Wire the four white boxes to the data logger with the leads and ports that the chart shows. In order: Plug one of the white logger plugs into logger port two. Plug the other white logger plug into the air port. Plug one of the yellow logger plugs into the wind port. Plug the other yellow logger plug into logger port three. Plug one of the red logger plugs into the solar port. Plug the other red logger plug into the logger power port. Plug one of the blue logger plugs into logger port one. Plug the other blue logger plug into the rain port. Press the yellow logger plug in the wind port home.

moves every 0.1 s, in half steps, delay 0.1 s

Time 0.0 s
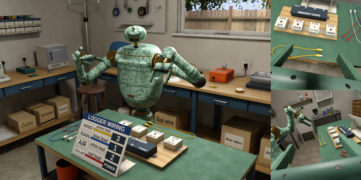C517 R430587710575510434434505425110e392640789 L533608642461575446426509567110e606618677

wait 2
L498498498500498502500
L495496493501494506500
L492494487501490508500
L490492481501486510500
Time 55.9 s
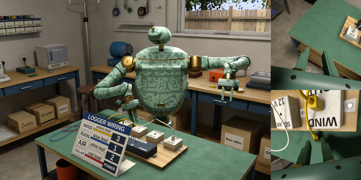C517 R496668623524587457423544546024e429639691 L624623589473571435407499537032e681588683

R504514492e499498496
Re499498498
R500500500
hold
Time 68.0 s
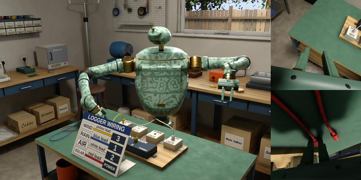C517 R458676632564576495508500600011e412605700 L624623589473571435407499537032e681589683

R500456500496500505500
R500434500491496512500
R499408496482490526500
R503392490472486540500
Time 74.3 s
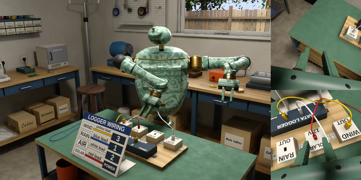C517 R506644601447572456434498575031e474573647 L624623589473571435407499537032e681588683

R407474576549494459500
R402490582549494459500
R402500582548494460500
R404506585546494461500
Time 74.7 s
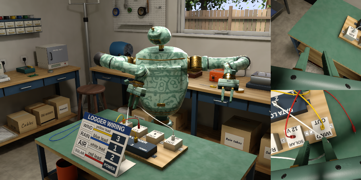C517 R489638616473595482429493570030e442572661 L624623589473571435407499537032e681589683

R407514583545494460500
R412526577545494460500
R423544567543494461500
R435562557538496464500
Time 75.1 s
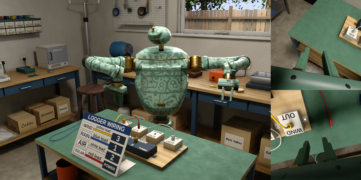C517 R469641634503599514423494564031e421581681 L624623589473571435407499537032e681589684

R453574544532496469500
R468574531525496474500
R480556520517498480500
R488536511509500488500
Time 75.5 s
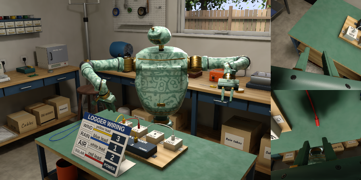C517 R459656644526589537420499560031e416590688 L624623589473571435407499537032e681589683

R495516506505500496500
hold
hold
hold
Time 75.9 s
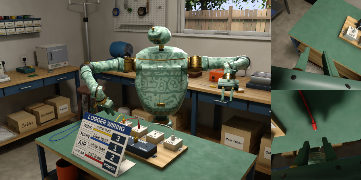C517 R457661645531585542420500559031e416593687 L624623589473571435407499537032e681588683

hold
hold
hold
R500498500
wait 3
R501510502503502498500
R500522503507504492500
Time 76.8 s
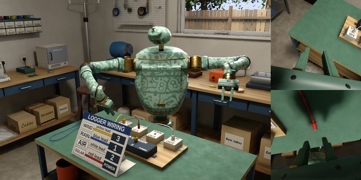C517 R457661645530586542420500560031e416592687 L624623589473571435407499537032e681588683

R501540504512504489500
R502552506516506488500
R503552508513506491500
R503542508508502494500
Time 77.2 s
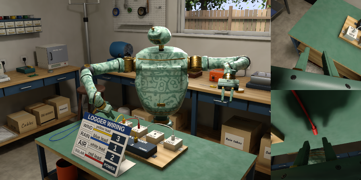C517 R457669646538579548422500562031e418597684 L624623589473571435407499537032e681588683

R502528506
R502516503
R501508502
hold
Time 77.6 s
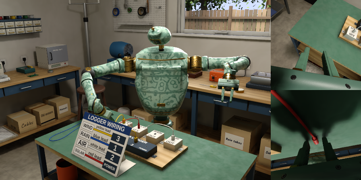C517 R458675647540576550422500563031e419601682 L624623589473571435407499537032e681588683

hold
hold
R498500501500502500490
hold
R498502501499500498500
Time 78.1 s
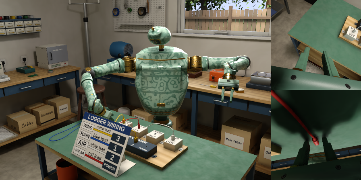C517 R458676647540577550422500563022e419601682 L624623589473571435407499537032e681588683

R500500500499500498478
R500500500500500500500
hold
hold
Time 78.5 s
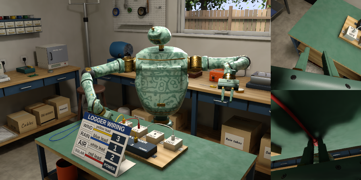C517 R457676647541577550423500563011e419601682 L624623589473571435407499537032e681588683

R500498500
R500490500
R500478500
R502456496496498501500
R506432491488496501500
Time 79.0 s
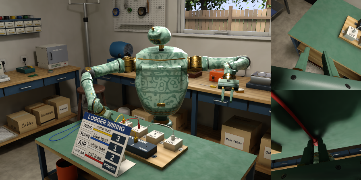C517 R457674647541577550423500563011e419600683 L624623589473571435407499537032e681588683

R511408477476494501500
R518394464466494500500e486454528
R527394448460492502500e495450514
R535406432456488505500e505460496
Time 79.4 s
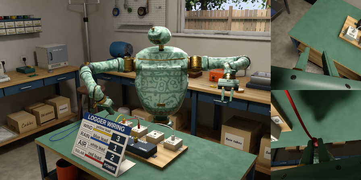C517 R460656642538585537420510560011e416592688 L624623589473571435407499537032e681589683

R545428412453486507500e517470473
R553450397453488510500e528476454
R559470387455488513500e539480442
R562486385456488515500e547486436
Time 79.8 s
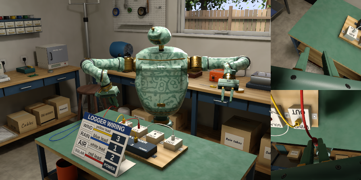C517 R469639623530595510414523546011e419585683 L624623589473571435407499537032e681589683

R562496382456488515500e553494434
R562500382458488514500e559496435
R562500382459490515500
R562500382457490516500
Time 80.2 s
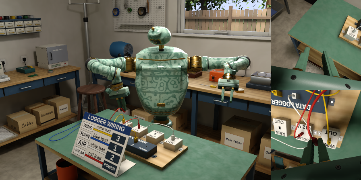C517 R482637598520597483408524530011e431582668 L624623589473571435407499537032e681589683

R564500381456488515500
R562500382456488515500
R562500385457490516500
R560504386457490516500
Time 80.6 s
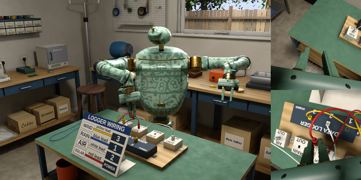C517 R495637572511589456403519515011e446583655 L624623589473571435407499537032e681589683

R558514390457488516500
R554524401460490517500
R537544426466492518500
R523560453473496515500
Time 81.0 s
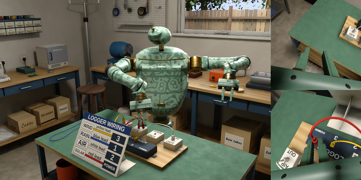C517 R507639549505575434400509503011e465590646 L624623589473571435407499537032e681589683

R509554476482498509500
R503538490489498505500
R499520498495498504500
hold
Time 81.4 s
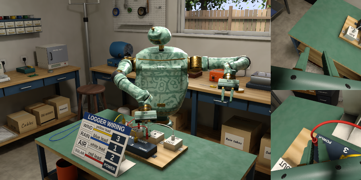C517 R510649542501565424400501499011e473599644 L624623589473571435407499537032e681589683

hold
hold
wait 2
R498506501
R498512501
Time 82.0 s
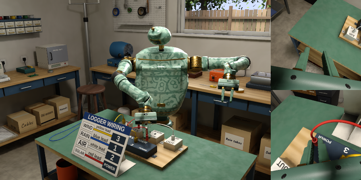C517 R510650542501564423400500499011e473599644 L624623589473571435407499537032e681589683

R497518500
R494524499
R497524500
R498520501
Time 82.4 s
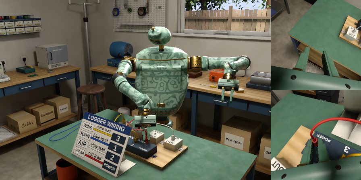C517 R510655542501564424400500499011e473602644 L624623589473571435407499537032e681589683

R498518501
R498518501
R500522500
R500524500
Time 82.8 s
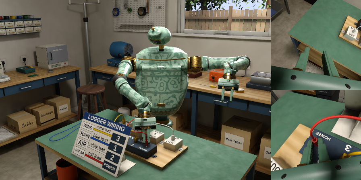C517 R510658542501564423400500499011e474604645 L624622589473571435407499537032e681589683

R500526500
R499526498
R497520500
hold
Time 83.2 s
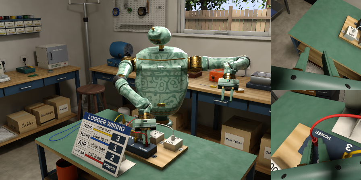C517 R510659542501563422400500499011e474606645 L624622589473571434407499537032e681589683

R499514498
R500508500
hold
hold
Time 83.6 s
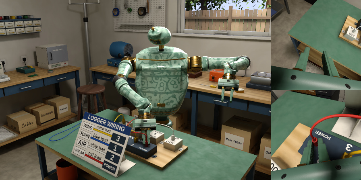C517 R510659542501564423400500499011e474606645 L624623589473571435407499537032e681589683

hold
hold
R500502500
R500498500
R500496500
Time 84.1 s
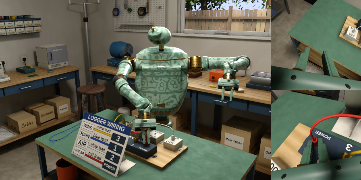C517 R510659542501564423400500499011e474605645 L624623589473571435407499537032e681589683

R500496500500500500520
hold
hold
R498500501
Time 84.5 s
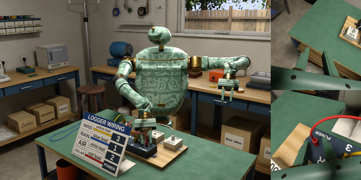C517 R510659542501564423400500499031e474605645 L624623589473571435407499537032e681589683

R500498503
R499492508
R499482518
R496468532
R498452544504500499500e455450506
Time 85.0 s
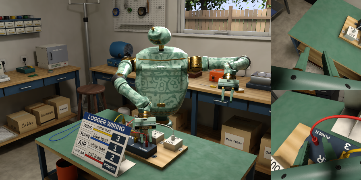C517 R509657543501564423400500499031e472603645 L624623589473571435407499537032e681589683

R492430543511502495500e459434508
R481418541520504490500e458432514
R454432559531506488500
R427454583539508486500
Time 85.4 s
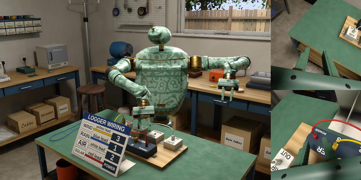C517 R507643552502569428400504501031e462591647 L624623589473571435407499537032e681588683

R412474597542510486500
R409490602542510486500
R407500603541508488500
R407502603541508488500
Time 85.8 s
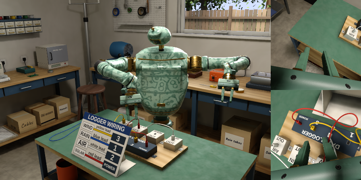C517 R490637572506586449401513511031e444583657 L624623589473571435407499537032e681589683

R407502606541510488500
R408502605539510489500
R409502602539510489500
R409506602540510490500
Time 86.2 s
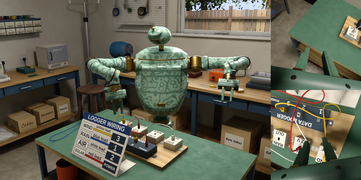C517 R471638594512596474404518522031e428581671 L624623589473571435407499537032e681589683

R412510600540508490500
R415516597538508492500
R417522593535510494500
R419528589535510494500
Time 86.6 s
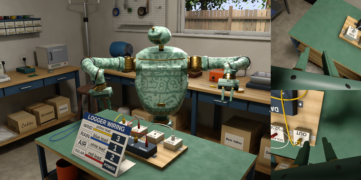C517 R452640615518598499407518533031e419582684 L624623589473571435407499537032e681589683

R422536587535508497500
R426542582533508498500
R428546580533508498500
R428548578532506499500e491506519
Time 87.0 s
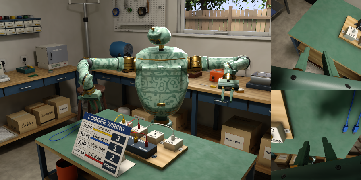C517 R436648634523595521411512543031e414586694 L624623589473571435407499537032e681589683

R433546571530506500500e495512516
R442540563526506501500e494522509
R457530546520504500500
R472518530513502501500
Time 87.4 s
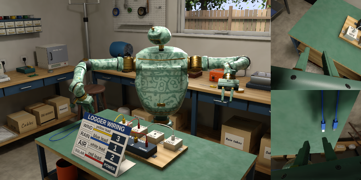C517 R422658650525588540413503549031e412589697 L624623589473571435407499537032e681589683

R486508515
R496502505
hold
hold
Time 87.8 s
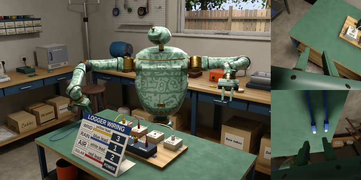C517 R418660654526586544414500550031e412590698 L624623589473571435407499537032e681589683

R501510502503504498500
R504524505508510494500
R505540506515514489500
R506552508519518489500
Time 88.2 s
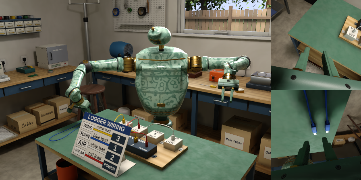C517 R419664654531583547416500554031e412591696 L624623589473571435407499537032e681589683

R509552508514514492500
R506544508506508495500
R504528505
R501516504
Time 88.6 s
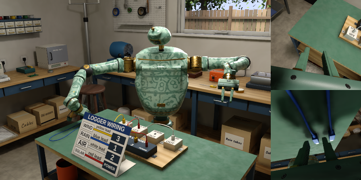C517 R420674656539577551421500561031e415597690 L624623589473571435407499537032e681589683

R501506502
hold
hold
hold
R497500500500498500490
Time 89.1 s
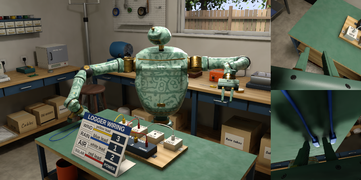C517 R420675656539577551421500561031e415599690 L624623589473571435407499537032e681589683

R496500498500494500500
hold
R500500500500498500478
hold
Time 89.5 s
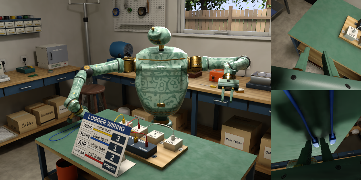C517 R420676656538577552419500559021e415599689 L624623589473571435407499537032e681589683

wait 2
R498498501
R498492501
R502482499
R507462490495500504500
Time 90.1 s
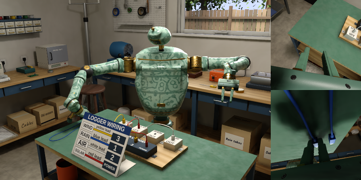C517 R420675656538577552419500559012e415598689 L624623589473571435407499537032e681589683

R515444477489502508500
R533436451479502518500
R550434429469500528500
R556434417462500530500
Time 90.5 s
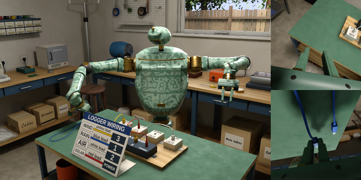C517 R423665650532584544420499560012e414593693 L624623589473571435407499537032e681589683

R558434413460502530500
R557436411461502531500
R557440409459502532500
R560446406458502531500
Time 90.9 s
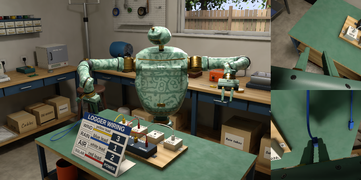C517 R435651631510598518421497561012e415587691 L624623589473571435407499537032e681589683

R563452404458502531500
R565462400456502532500e544470438
R566472397456502532500
R567484396456500532500
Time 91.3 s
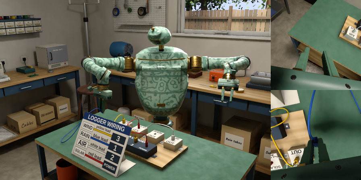C517 R448640609486598488422497563012e422580679 L624623589473571435407499537032e681589683

R566496397456500532500
R564508401456502532500
R558520410458502531500
R544542435465500526500
